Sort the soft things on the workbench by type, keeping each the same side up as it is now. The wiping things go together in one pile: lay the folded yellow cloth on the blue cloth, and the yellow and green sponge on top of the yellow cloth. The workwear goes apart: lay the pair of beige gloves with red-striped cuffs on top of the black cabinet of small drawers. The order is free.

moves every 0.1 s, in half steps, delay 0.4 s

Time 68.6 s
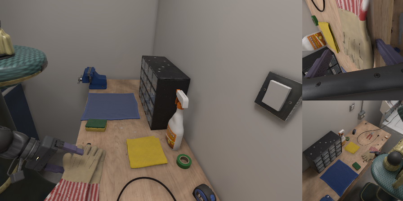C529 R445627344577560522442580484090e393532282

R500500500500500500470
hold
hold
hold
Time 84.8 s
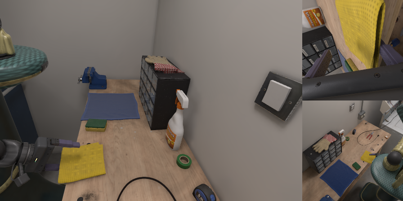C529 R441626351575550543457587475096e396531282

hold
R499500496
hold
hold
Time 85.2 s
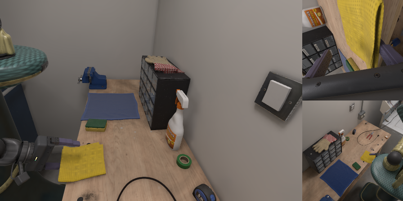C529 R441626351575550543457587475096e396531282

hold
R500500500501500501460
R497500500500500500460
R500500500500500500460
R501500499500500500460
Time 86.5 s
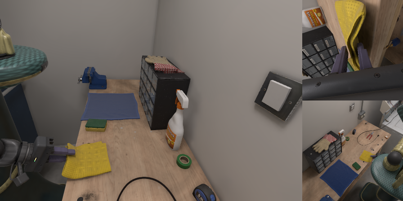C529 R441626350575550544457587475022e396531282

R540432514
R552412519500502500500
R564404521500504500500
R569408524501506499500
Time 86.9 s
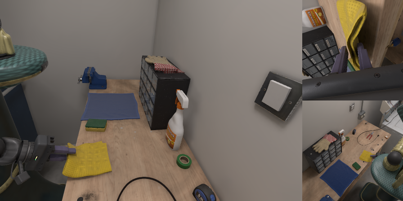C529 R444620351575550544457587475022e398527282

R572420524501506499500
R566436524500506500500
R547458519
R520480509
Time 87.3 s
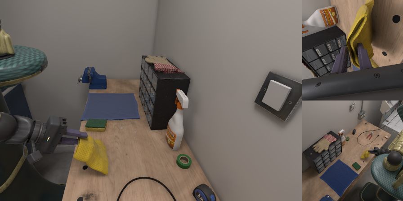C529 R458600356576550541456587477022e409509286

hold
R499500499
hold
hold
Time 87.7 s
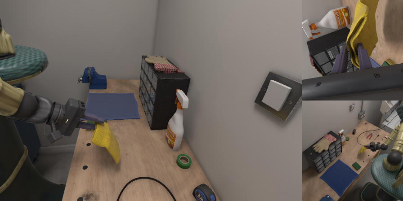C529 R467592359577550539455586477022e417499292

R500500497
Re520490514
R499500499e548478534
Re561474544
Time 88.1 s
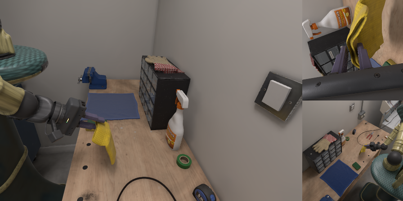C529 R467592359577550539455587477022e417499292

R500500500e561476547
Re559482551
Re558484553
R499500499e556488554
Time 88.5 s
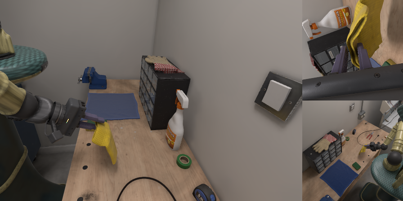C529 R467592359577550540456587477022e425495297

Re555494558
Re553496560
Re551500560
Re552504567
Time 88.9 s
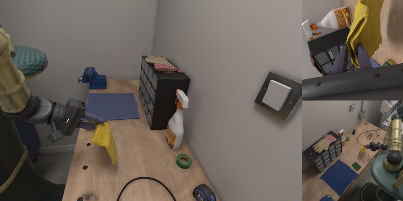C529 R467592359577550540455587478022e438492309

R503502503e549508567
R501500501e545512568
Re544514569
Re539518568
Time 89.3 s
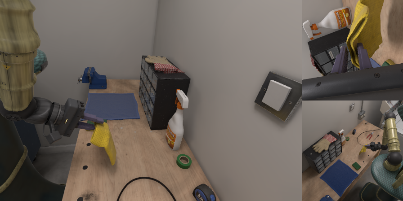C529 R467592359577550540456587478022e450491322

Re536522568
Re535530572
R499500499e531532568
R500500500e527532567
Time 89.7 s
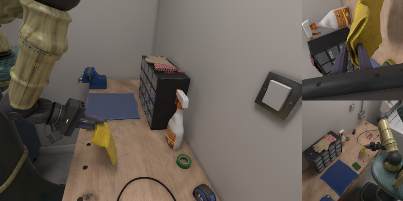C529 R467592359577550540456587478022e459494337

R515500521e518506558
R538498555499502499500
R552498584
R560496601499502501500
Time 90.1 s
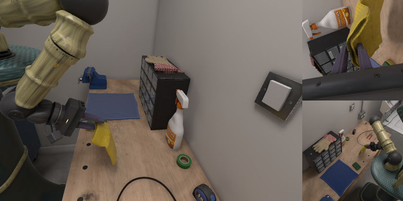C529 R467592359577550540456587478022e466501353

R555496609499504501500e495462603
R545496616e491470605
R531498622500502500500e487478600
R518498623500502500500e483482599
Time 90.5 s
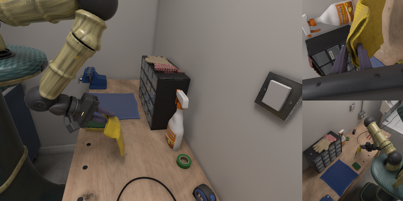C529 R480592379578550538455587478022e467495369

R499500624500504500500e478490600
R485500624e474494596
R471500621500502500500e470498592
R461500617500502500500e463500596
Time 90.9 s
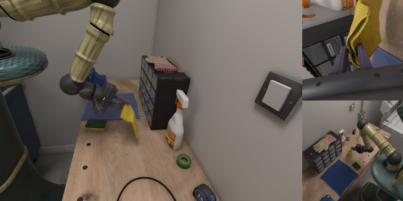C529 R486592405578550537455587479022e465489392

R454502616500502500500
R451504616500502500500
R454502613
R454502610500502500500
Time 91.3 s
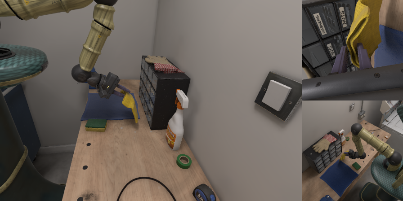C529 R480592429579550535454587479022e458488413

R460502596
R467502575
R473520544501500499500
R476546513503500497500e490558535
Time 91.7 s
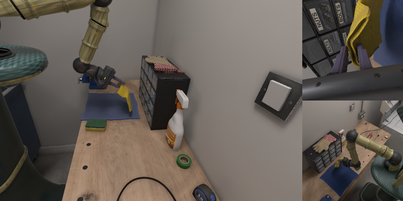C529 R470593455580550534454587480022e448489431

R469558494503498494500
R458558488503498494500
R448550487503500494500
R443546486503500494500
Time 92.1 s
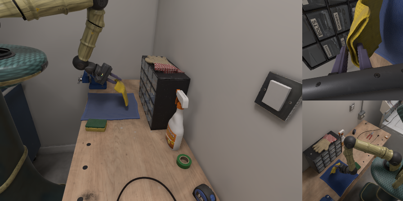C529 R464598465580549534455587481021e444496440

R443546486501500493500
R445548487501500493500
R446550488503500494500e460580528
R449552488501502496500e443570537
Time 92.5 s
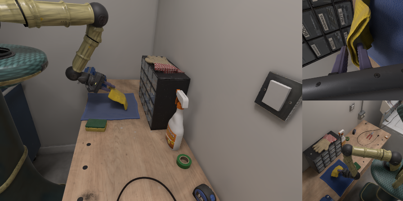C529 R453609463582545535459589483021e440514447

R458546491501500496500e435554539
R468534493e440536534
R483518494e463516520
R494508497500502500500
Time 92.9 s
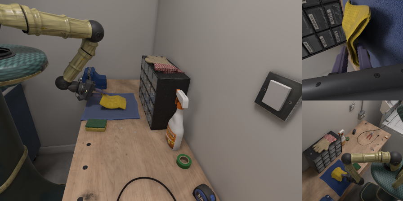C529 R440622460584540536463592484021e431531454

hold
hold
R499498499
hold
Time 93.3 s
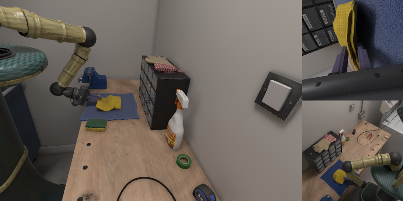C529 R437626459585539536464592485021e422536459

R500498500500500500517
hold
hold
hold
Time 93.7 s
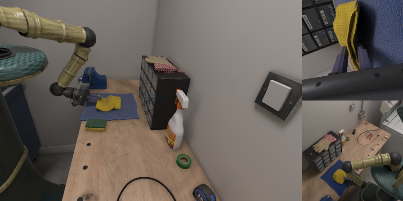C529 R437626459585539536464592485021e422536459

R494500497e491500506
R473498487e463504520
R453496479e432506534
R445492476e415502539
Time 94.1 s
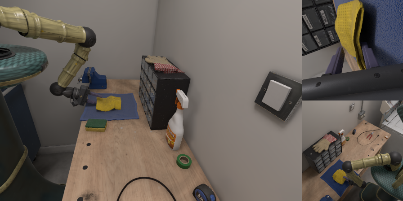C529 R437626459585539536464592485038e422536459

R448478476e412492536
R463448477e412458536
R493436482496496501500e433434529
R543464483486486508500e499440507
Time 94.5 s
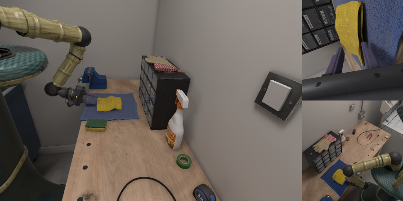C529 R427624455585539536464592485038e410537465

R582500481474476517500e550454487
R595518479467468521500e582454475
R588520481465464521500e589450471
R578520479465464521500
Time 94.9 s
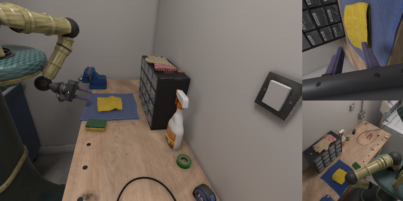C529 R427615452582543539462590479038e399526470

R572518479466464522500
R572514476465464524500
R567512468463464522500e558444459
R555504454463464522500e551454458
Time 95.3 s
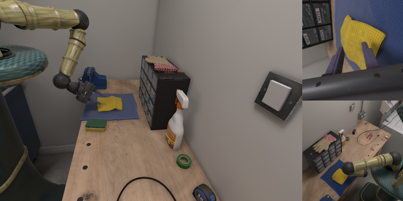C529 R449620446560568543459572443038e416516464

R538496439465464524500e550450456
R513486425466464522500e543448458
R486476418466464522500e526448466
R461472418465464524500
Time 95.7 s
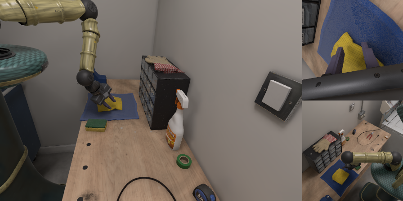C529 R462622439539585536467549420038e429504455

R445468422465464521500
R440466422466466520500
R441468429472472520500e489468494
R452474446484484513500
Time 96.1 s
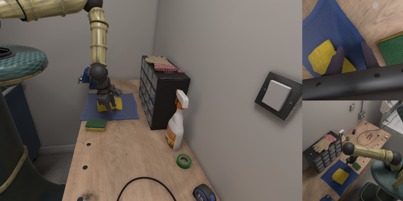C529 R459617419513598516488518402038e435493447

R466482466494494506500
R483492483
hold
R499500501
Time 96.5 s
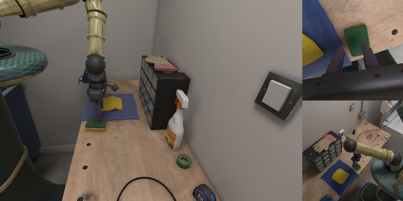C529 R449611407501600501504501400038e434486445

hold
hold
hold
hold
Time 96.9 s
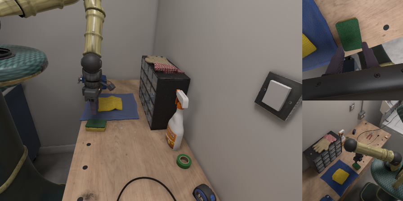C529 R446610404500600500505500400038e434486445

R500500503
hold
R500500500
hold
R500500500499500499540
R500500500499500499540
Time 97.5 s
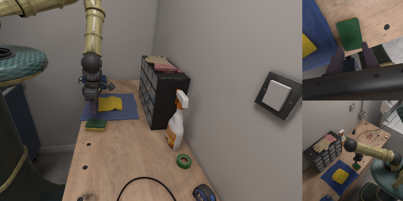C529 R446610405500600500505500400038e433485445

R500498500500500500538
hold
hold
hold
hold
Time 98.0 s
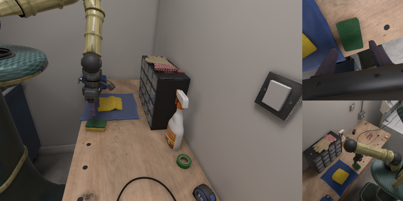C529 R446610405500600500505500400079e433486446

R500518500
R499540501
R500558503e508566520
R500566503500502500500e508578517
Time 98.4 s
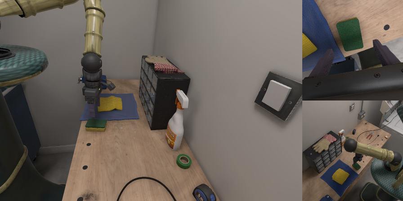C529 R447610405500600500505500400084e433485445

R499566501e507572516
R499562501e504566513
R500552500e503554508
R500538500e503540503
